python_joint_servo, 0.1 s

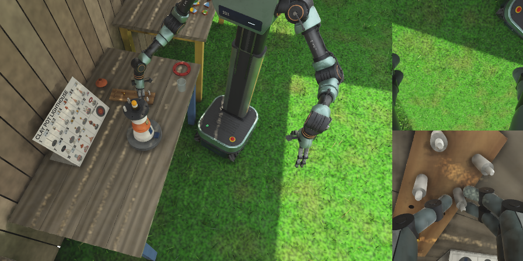R joints 9 25 52 36 -50 -78, 467 -456 42, 27 3 -96, 53 83 18, 14, tips 0 -16 145, 12 15 146, -12 15 146. L joints 15 50 88 50 -103 33, 466 511 339, 1 -1 -100, -83 -56 0, 126, tips 0 79 143, 12 -78 144, -12 -78 144. Torso joints 881. Base. Camera 1168 414 1444, -42 -26 -87, -54 84 0
right.servo_j([0.156, 0.435, 0.904, 0.624, -0.878, -1.358])
right.gripper.move(0.014)
right.move_thumb(0.000, -0.016, 0.145)
right.move_index(0.012, 0.015, 0.146)
right.move_middle(-0.012, 0.015, 0.146)
left.servo_j([0.258, 0.870, 1.539, 0.876, -1.801, 0.572])
left.gripper.move(0.126)
left.move_thumb(0.000, 0.079, 0.143)
left.move_index(0.012, -0.078, 0.144)
left.move_middle(-0.012, -0.078, 0.144)
torso.move(0.881)
base.move(0.000, 0.000, 0.000)

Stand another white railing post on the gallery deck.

right.servo_j([0.155, 0.435, 0.905, 0.624, -0.878, -1.358])
right.gripper.move(0.005)
right.move_thumb(0.000, -0.011, 0.145)
right.move_index(0.012, 0.010, 0.146)
right.move_middle(-0.012, 0.011, 0.146)
left.move_thumb(0.000, 0.080, 0.143)
left.move_index(0.012, -0.078, 0.145)
left.move_middle(-0.012, -0.077, 0.145)
